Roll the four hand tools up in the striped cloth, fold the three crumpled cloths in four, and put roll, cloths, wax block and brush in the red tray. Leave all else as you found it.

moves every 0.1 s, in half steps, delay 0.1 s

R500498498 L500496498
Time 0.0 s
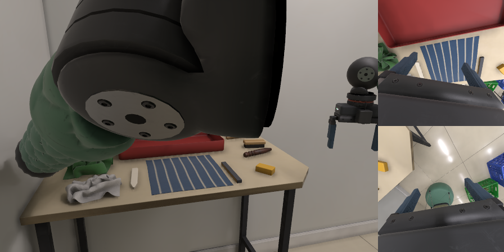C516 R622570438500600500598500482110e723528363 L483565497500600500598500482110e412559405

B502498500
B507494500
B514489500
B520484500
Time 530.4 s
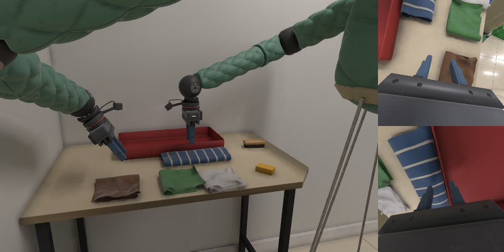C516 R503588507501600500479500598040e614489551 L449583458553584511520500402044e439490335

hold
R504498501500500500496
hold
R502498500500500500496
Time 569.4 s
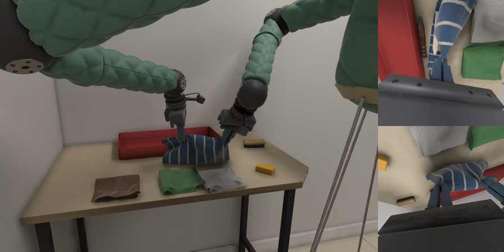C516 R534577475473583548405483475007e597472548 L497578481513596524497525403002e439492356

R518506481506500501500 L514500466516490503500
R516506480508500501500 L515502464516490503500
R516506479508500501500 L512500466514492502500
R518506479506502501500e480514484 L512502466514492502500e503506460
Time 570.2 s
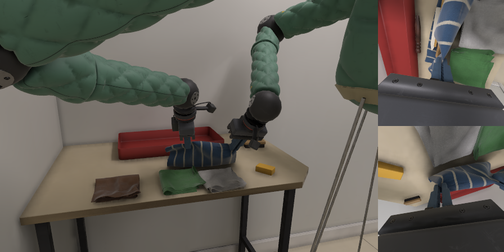C516 R540581467472578556405484474007e589480541 L501579466504589546508545411002e441496334

R509514481504500501500 L509516475508498501500
R509516483504500501500 L510516477508496499500
R509516483504500501500 L510516477508496499500
R509514481504500501500 L508516477508498499500
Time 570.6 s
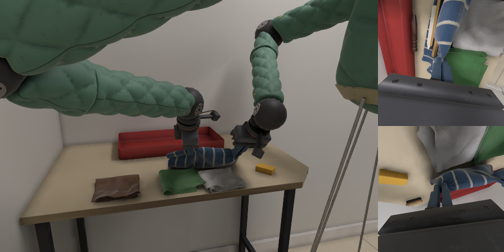C516 R542585463471576559405484474007e586486537 L503583461503586551510551414002e443499327

R507514481504500501500 L508516477508498501500
R507514483504500501500 L510516477508496501500
R509514483 L510516477508496499500
R508512487502502500500 L507512483506498499500
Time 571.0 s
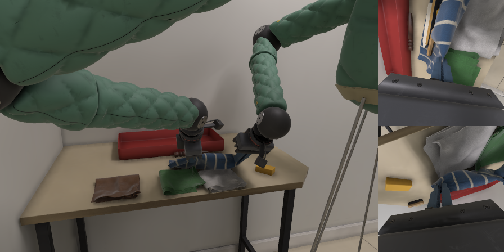C516 R543588459471574561405484473007e583491534 L504587456501583556512556418002e446501321

R506508491 L506506489506500501500
R505502495502500500500 L505502493
hold
R502498498
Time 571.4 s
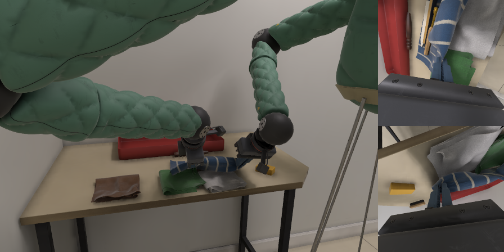C516 R543590458471573562405484474007e583492532 L505589454501581559512559420002e447502319

hold
hold
R502504500492500497500 L502504500494500499500
R502510500485500493500 L502510500490500498500
R504514503483500493500 L504512503488500498500
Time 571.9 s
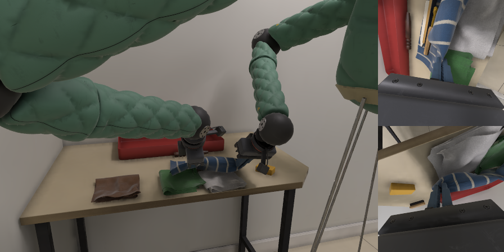C516 R543591458472576559404485474007e585492534 L505590454502582557513556418002e446502321

R504512503485500493503e521492518 L502512502490500498510
R502506500491500496500e508490510 L502504500494500499507
R502498498496500499511 L502498498498500500513
R505496497 L503496496
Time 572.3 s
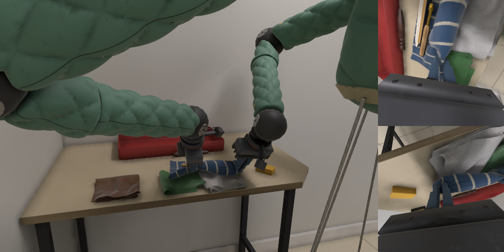C516 R543594458475582552404487475018e587491536 L505592454503585552513551415009e446502323

R504496499500500500508 L505496497500500500510
R506496499
R506494499 L502494498
R507482495494500499500 L499482494494500501500
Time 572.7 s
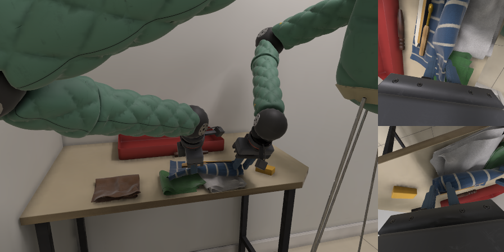C516 R544593458476582552404487475026e588491537 L505592454503585552513551415024e446501323

R508468491490500498500 L498468489490502498500
R510462492488500498500 L498462489488502498500
R512462490488498498503 L496462487488500498500
R512462490488498498500 L496464487488500498500
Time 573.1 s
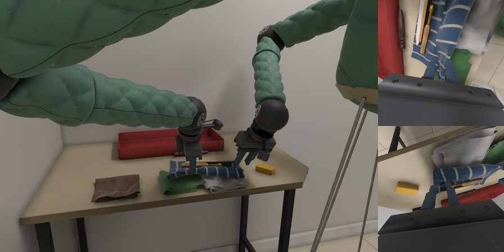C516 R545587456477586545404487476026e591487541 L504586452504589546513545412024e443496323

R510464492488500498500 L494464491486500498503
R504468511484510497500 L483466503482492497500e485474528
R500472533478520498500 L473468513479482494500
R498472542476524498500 L470468521477480494500
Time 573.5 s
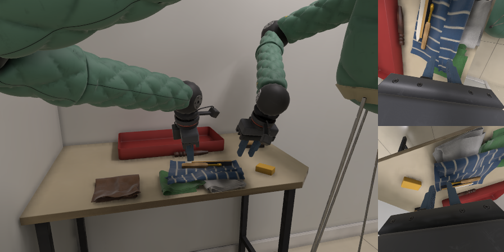C516 R546580457480591536403486482029e601482547 L500578451505594535518534408027e441490327

R498472542476524498503 L468468521477480494503
R497470540476524498500 L468466519477478494500
R496472536478522498500 L471468515478480496500
R498482522488514500500 L482478509488488498500
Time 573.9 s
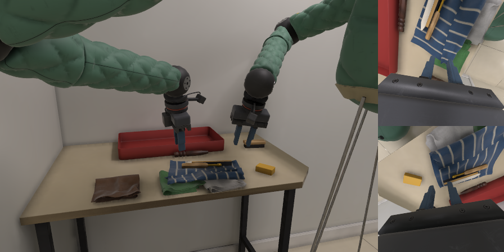C516 R545574466488597522401487503032e617478555 L493572456505598519535516408030e438487335

L495492503496496499500
hold
R502498498500500500500
hold
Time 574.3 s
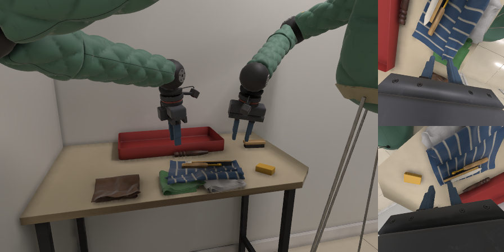C516 R545573468489598519401487507032e618478555 L491570456506599515538512408030e438487336

hold
hold
hold
R504498501
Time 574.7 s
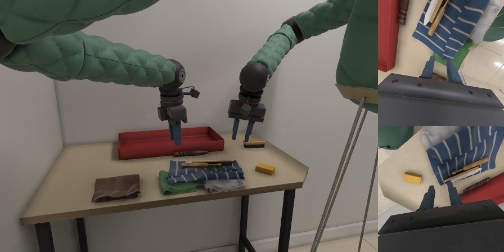C516 R545573468489598519401487508032e618478555 L491570457505599515538512408030e438487336

hold
hold
hold
R499500506500506502500
R496504511498512502500
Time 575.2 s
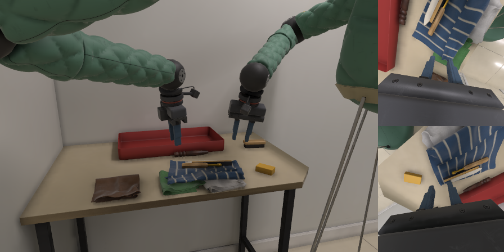C516 R545573469489598519401487509032e619479556 L491570456506599516538512408030e438487336

R493506519498520502500
R489508525497526504500
R487508526497526504500e512508502
R487508526499526504500
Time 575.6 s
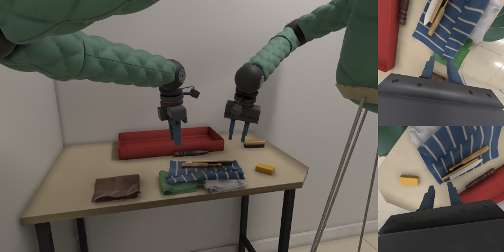C516 R542575474490598519405486527032e622481556 L491570457505599515538512408030e438487336

R487508528499528504500 L502496498
R487510526497528504500
R487508526497526504500
R487508526499526504500
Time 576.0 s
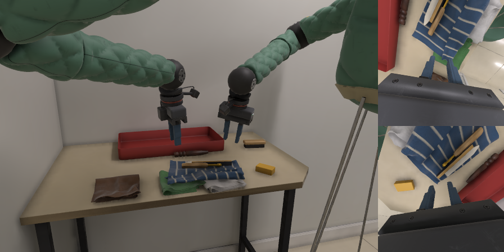C516 R538577480492598519413484546032e625484556 L491570456506599516538512408030e438487336

R487508526499526506500
R487508528497528506500
R487508526497528504500
R487508526497526504500
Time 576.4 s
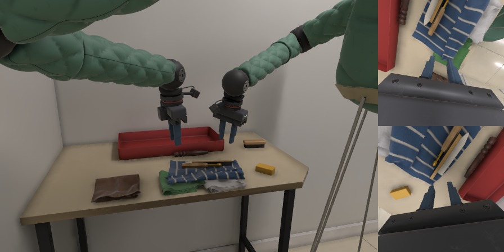C516 R535580486493598519425482564032e628488556 L491570456505599516538512408030e438487336

R487508528497526504500
R489510528499528504500
R487508526499528504500e501514496
R485508526497526504500e499512496
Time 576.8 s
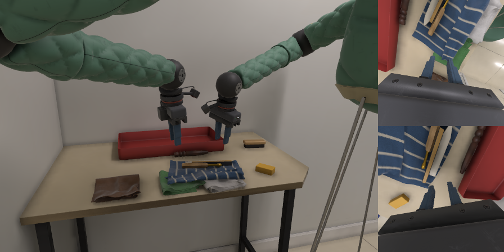C516 R531582492494598519440482578032e630491555 L491570456506599515538512408030e438487336

R485508526497526504500e501514496
R487508526499528506503e503516494
R487508526499528506500
R489508526497526504500
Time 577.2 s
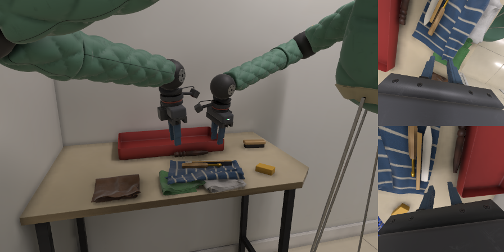C516 R528585498495598518458481589035e631494554 L491570456506599516538512408030e438487336

R487508528497526504500
R487508526497526504500
R491508519499522504500
R494502513500514502500
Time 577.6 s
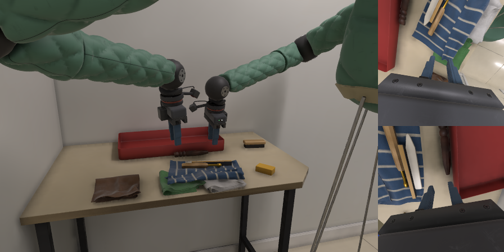C516 R525587504496598517476482596035e633498553 L491570456506599516538512408030e438487336

R499500508500508502500
R502498502
hold
hold
hold
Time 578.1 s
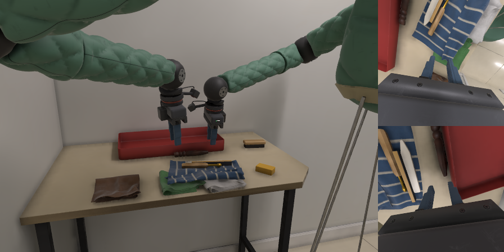C516 R524587505496598517480482596035e633498553 L491570456506599516538512408030e438487336

hold
hold
R500496498
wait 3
R501510504
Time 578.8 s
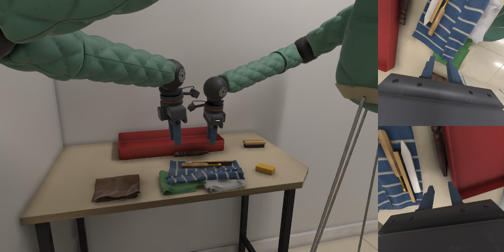C516 R524587504496598517480482596035e632498553 L491570456506599516538512408030e438487336

R499520508
R499526508
R499524506e487508494
R499524506
